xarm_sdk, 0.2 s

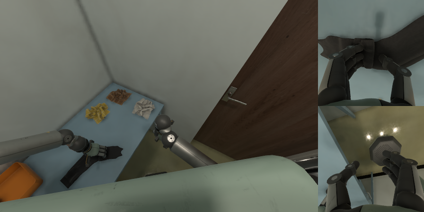R 370 -66 944, 0 0 -100, -73 -68 0, 57, tips 0 -38 145, 23 36 147, 0 36 147, -23 36 147. L 378 361 824, 0 -8 -100, 2 100 -8, 37, tips 0 29 145, 23 -27 146, 0 -26 146, -23 -26 147. Base. Head -9 54. Camera 126 -9 1657, 57 -9 -81, -15 -99 0
right.set_servo_cartesian([370.4, -66.1, 943.9, -180.0, -0.3, -46.8])
right.set_gripper_position(381)
right.move_thumb(0.0, -38.2, 144.9)
right.move_index(23.0, 35.5, 146.7)
right.move_middle(0.0, 36.1, 146.6)
right.move_ring(-23.0, 36.0, 146.7)
left.set_servo_cartesian([378.1, 360.5, 823.6, -175.5, -0.1, 178.7])
left.set_gripper_position(251)
left.move_thumb(0.0, 28.8, 144.8)
left.move_index(23.0, -26.9, 146.2)
left.move_middle(0.0, -26.1, 146.1)
left.move_ring(-23.0, -26.1, 146.5)
base.move(0.0, 0.0, 0.0)
head.move(-8.7, 54.3)

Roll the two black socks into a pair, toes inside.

right.set_servo_cartesian([370.3, -65.9, 944.1, -180.0, -0.3, -46.8])
right.set_gripper_position(385)
right.move_thumb(0.0, -37.9, 144.9)
right.move_index(23.0, 36.3, 146.8)
right.move_middle(0.0, 36.4, 146.7)
right.move_ring(-23.0, 36.4, 146.8)
left.set_servo_cartesian([378.2, 356.6, 821.6, -176.4, 0.0, 178.7])
left.set_gripper_position(335)
left.move_thumb(0.0, 34.8, 144.8)
left.move_index(23.0, -34.7, 146.3)
left.move_middle(0.0, -32.4, 146.2)
left.move_ring(-23.0, -33.3, 146.5)
base.move(0.0, -0.1, 0.0)
